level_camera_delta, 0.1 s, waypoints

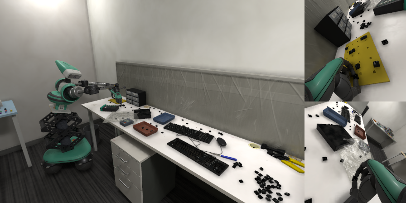R -374 617 1702, 0 100 1, 41 1 -91, 3, tips 17 33 106, 18 59 107, 7 44 65, -10 42 57, -22 41 52. L -548 697 2146, 1 100 0, -90 1 44, 3, tips 18 -34 106, 18 -60 107, 7 -44 65, -10 -41 58, -22 -41 53. Base. Camera 702, 0 33 95, 100 1 0

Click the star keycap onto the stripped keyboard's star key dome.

R500500500500500500498t500503498i500496498m500500500r500500500l501500500 L499488501499501501497t500496499i500502499m500499499r500500500l500500500 B500500500
